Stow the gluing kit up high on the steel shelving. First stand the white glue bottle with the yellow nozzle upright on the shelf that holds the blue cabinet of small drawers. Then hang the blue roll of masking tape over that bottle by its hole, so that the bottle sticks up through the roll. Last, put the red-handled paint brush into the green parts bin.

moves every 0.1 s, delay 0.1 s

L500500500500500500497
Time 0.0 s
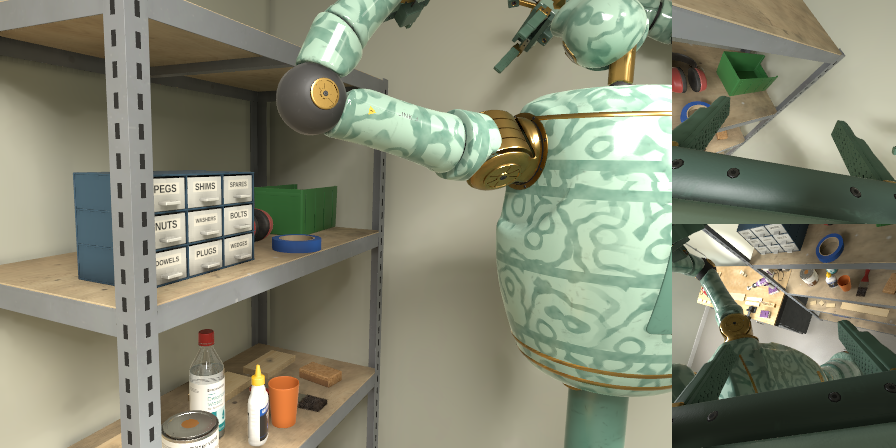C507 R590441533434566464490540591110e691430531 L518442490480535591585460534110e490480418

R502496494499500497500 L501504502500502502500
R505491484498499493500 L501511505500506504496
R506483474497499489500e485493494 L499520509500510507500
R505475467497498485500e475491493 L496528513499513510493
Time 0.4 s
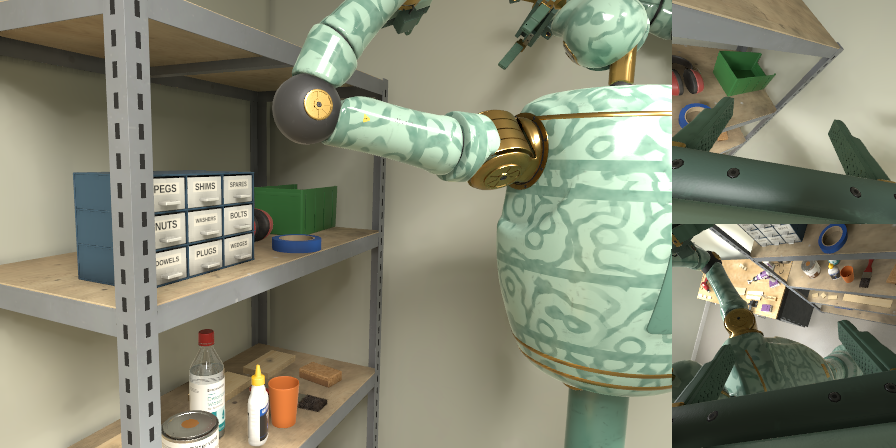C507 R592437527441571462494543590110e687428529 L518447492486534593590465527103e486486425

R503468467496498484500e465488487 L493536517498515511500
R500464470496498484500 L490543520497515511494
R499467475497499487500 L488547519496514510500
R499475481497499491500 L485550515496513509494
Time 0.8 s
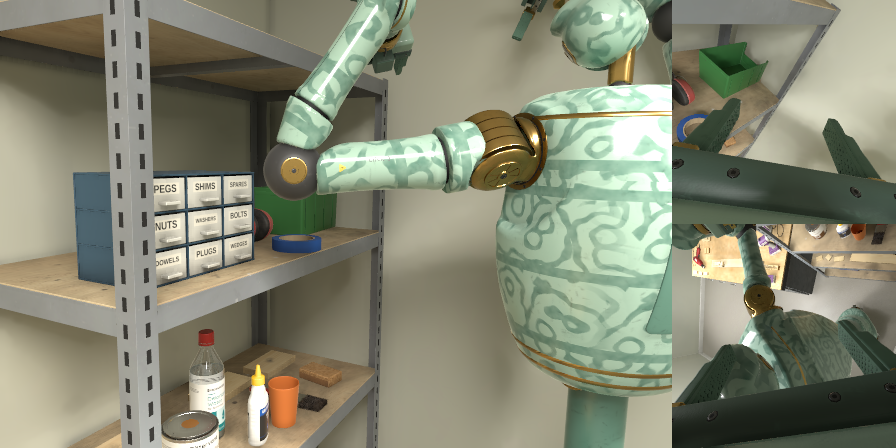C507 R593423514459580457502548588110e670423522 L514464501501536593598481506090e483510446

R500485488498499495500 L484551510496511508500
R501493495 L484552507496509507494
L485552505497508506500
L487551502497507505500
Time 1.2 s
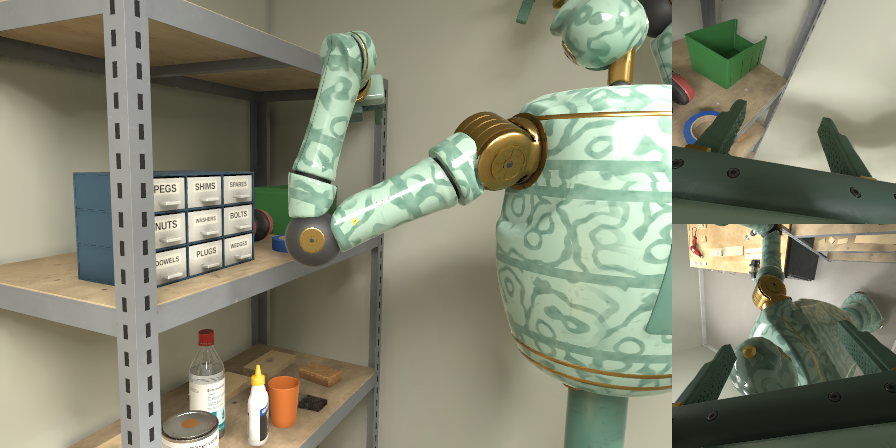C507 R593419511463581455504550587110e664423519 L507486504512540591599491491078e494536446

L489544500497505503500e528536486
L492532499498503502500e522525490
L496519499499502502500e513513493
L499507499499501501497
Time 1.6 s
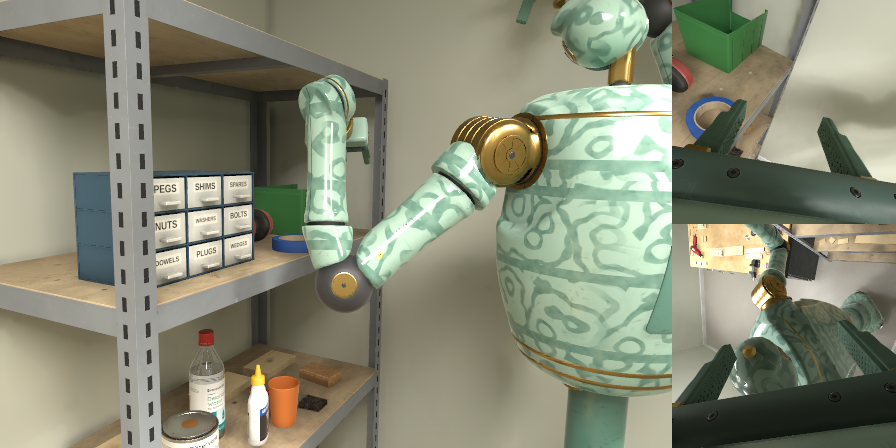C507 R592419511463581455504550587110e664423519 L503501504516542589599494485078e504549441

hold
hold
R500500500
hold
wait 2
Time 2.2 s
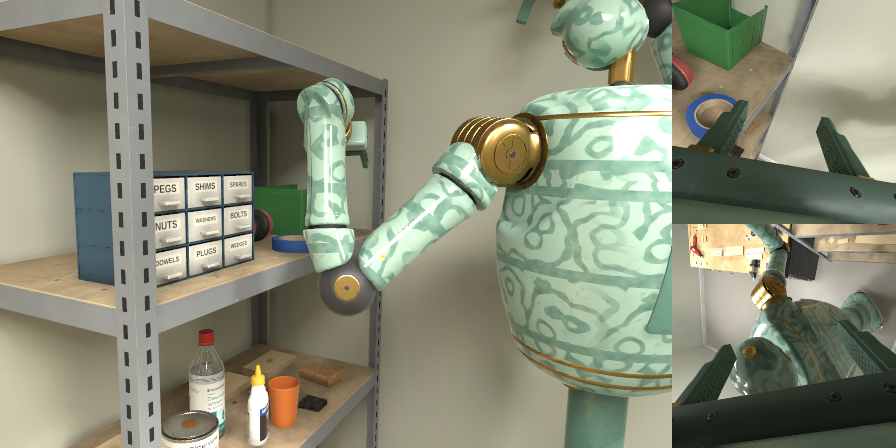C507 R592419511463581455504550587110e664423519 L503501504516543589599494485075e503548441

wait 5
R501505499e500508507 L500504500e500502486
R501513500e498519514 L500512500e500506474
R501520500e497527517 L501520500e501512471
R500525500e500529517 L500525500e504516474
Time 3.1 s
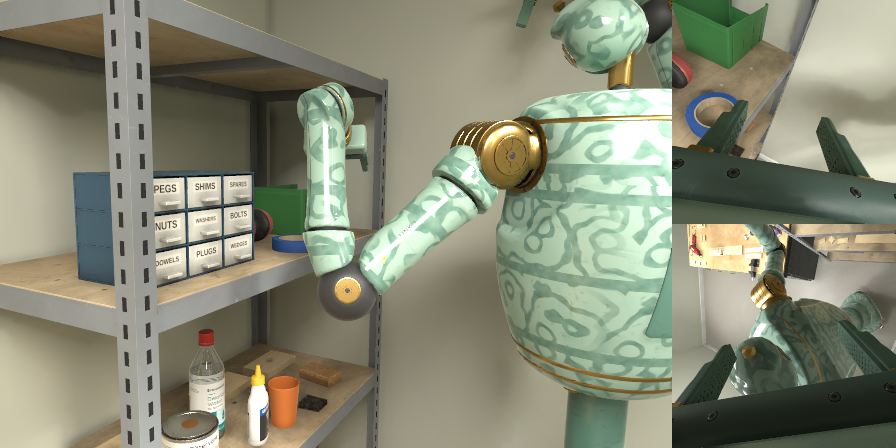C507 R593423511463581455504550587110e664430524 L503505504516543589599494485075e504551432

R500524500e500527513 L500524500e504517480
R501522500e498525509 L500521500e502516485
R501520500e497524506 L500520499e501515488
R500520500e496524505 L500520499e501516489
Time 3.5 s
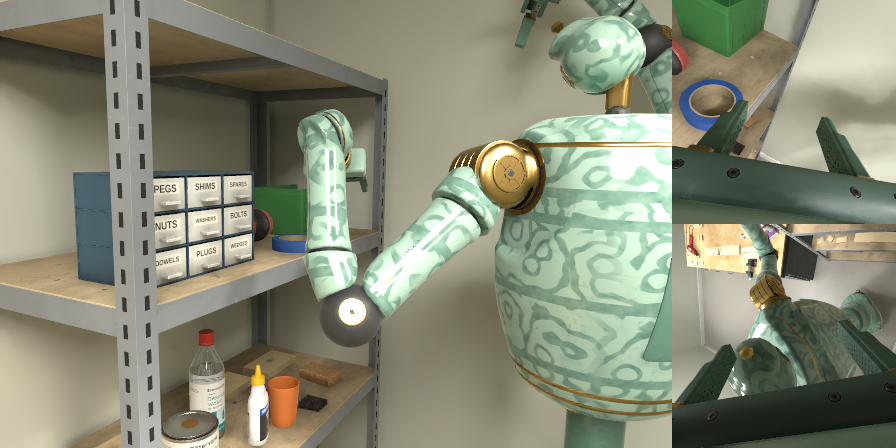C507 R593434512463581455504550587110e663441529 L503515504516543589599494485075e505558425

R500520499e496524505 L500520500e501515488
R500517499e494523503 L500517500500500501500e498512489
R501510499e492517498 L501509500e496507491
Re495508498 Le497501494
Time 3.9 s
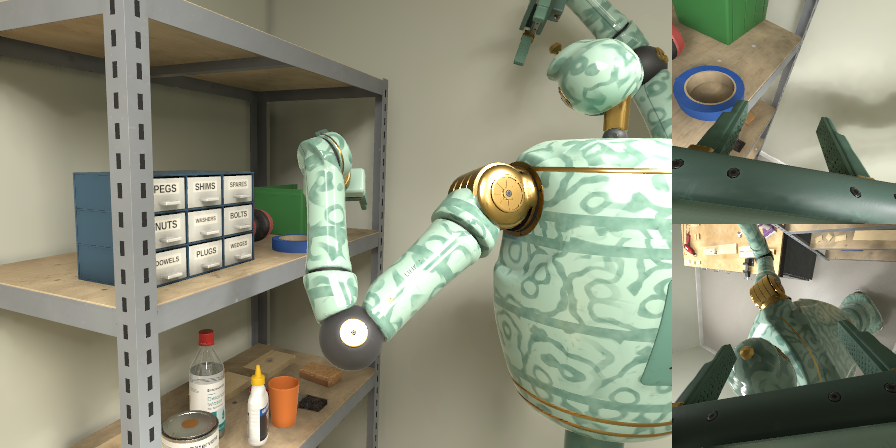C507 R592441511463581455504550587110e661451530 L503523504516543589599495485075e504563421

L500500499
hold
hold
hold
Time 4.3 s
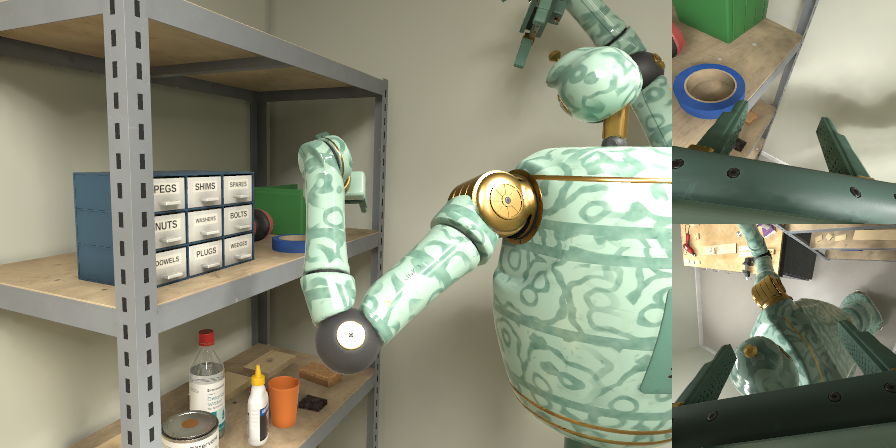C507 R593442511463581455504550587110e661451530 L503523504516543589599495485075e504563420

L498512497
R500500500 L496526494499500501500
L494538490
L493546488498501502500
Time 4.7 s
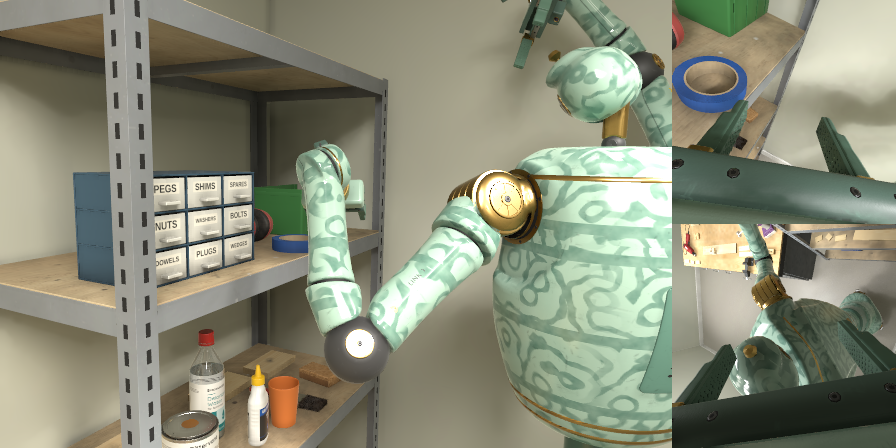C507 R592442512463581455504550587110e661451530 L502531503516544589599495484075e512569416

L493550486498501502500
L493551486498500502500
L493551486498499502500e539512485
L492550486497499501500e535509488
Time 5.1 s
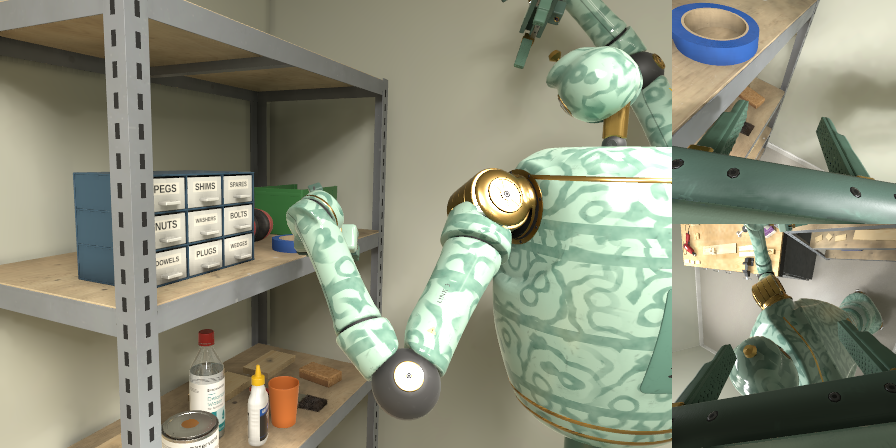C507 R593442511463581455504550587110e661451530 L498552497515545588599498484075e530576408

L489550486497499501500e529505491
L487550488498498501500e524504493
L485550489498498502500e519504496
L483549490498497502500e514504500
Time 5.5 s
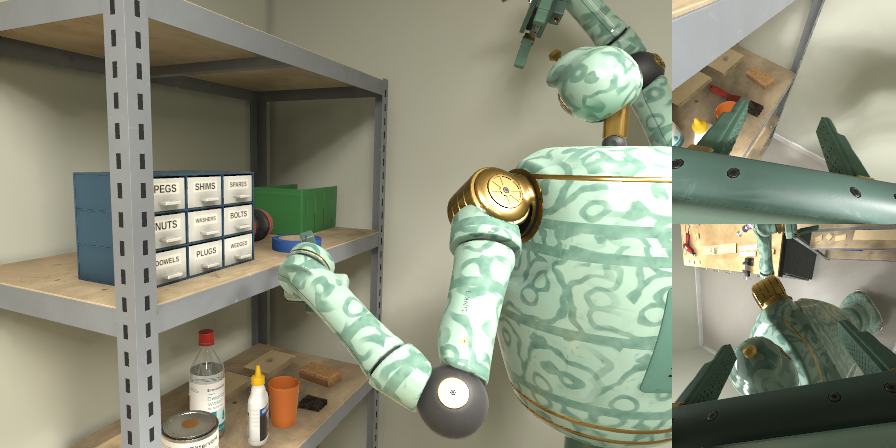C507 R593442511463581455504550587110e661451530 L493574492513547587599499486075e541578405

L482549491498497502500e510505503
L480548492498497502500
L477546494498496501500
L473544496498496501500
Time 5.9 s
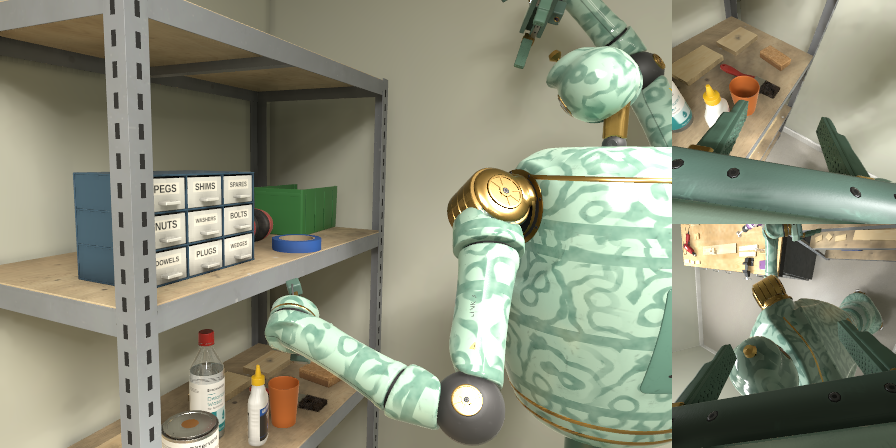C507 R593442511463581455504550587110e661451530 L484595489508549587600501491075e543580407

L468540499498497500500
L463537502497497500500e475504520
L461532504496497500500
L463528505496497499500
